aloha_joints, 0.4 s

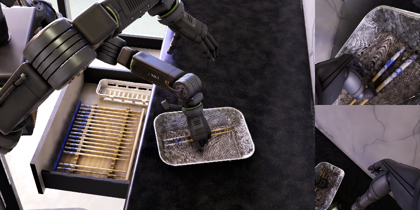R joints 147 16 -121 96 -73 71 -101, 508 -35 659, -1 0 -100, 98 -17 -1, 81, tips 13 -10 103, 18 89 104, 3 90 105, -11 90 102, -24 88 86. L joints 45 21 -55 73 -122 61 135, 566 69 201, 14 18 -97, -22 96 15, 14, tips 15 -21 91, 14 -58 92, 5 -37 62, -9 -34 55, -18 -33 50. Torso joints 788. Base. Camera 371 -892 1362, 5 70 -71, 100 -6 1
[0.781, 0.372, -0.968, 1.277, -2.121, 1.070, 2.353, 0.17, 0.015, -0.021, 0.091, 0.014, -0.058, 0.092, 0.005, -0.037, 0.062, -0.009, -0.034, 0.055, -0.018, -0.033, 0.050, 2.574, 0.285, -2.105, 1.675, -1.268, 1.234, -1.769, 1.00, 0.013, -0.010, 0.103, 0.018, 0.089, 0.104, 0.003, 0.090, 0.105, -0.011, 0.090, 0.102, -0.024, 0.088, 0.086, 0.788, 0.000, 0.000, 0.000]

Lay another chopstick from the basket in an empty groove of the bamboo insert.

[0.778, 0.364, -0.970, 1.257, -2.121, 1.059, 2.342, 0.17, 0.015, -0.021, 0.091, 0.014, -0.058, 0.092, 0.005, -0.036, 0.062, -0.009, -0.034, 0.055, -0.018, -0.033, 0.049, 2.571, 0.284, -2.105, 1.670, -1.268, 1.234, -1.772, 1.00, 0.013, -0.010, 0.103, 0.018, 0.089, 0.104, 0.003, 0.090, 0.105, -0.011, 0.090, 0.102, -0.024, 0.088, 0.086, 0.788, 0.000, 0.000, 0.000]
